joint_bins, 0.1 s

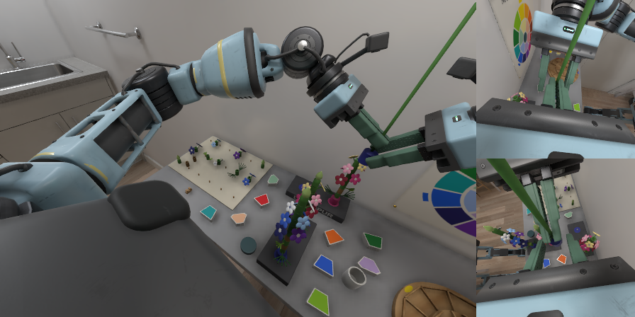R joints 116 17 -68 78 -71 76 -35, 545 51 299, -9 67 -74, 99 12 0, 42. L joints 120 44 -76 97 -56 55 -35, 544 63 330, 9 -84 -53, -99 -12 1, 4. Torso joints 397. Base. Head 44 42. Camera 177 59 522, 53 52 -67, 70 -71 0

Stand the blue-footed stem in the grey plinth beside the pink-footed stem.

130 132 130 129 131 132 128 97 128 128 128 128 128 128 128 0 128 128 128 128 128 128
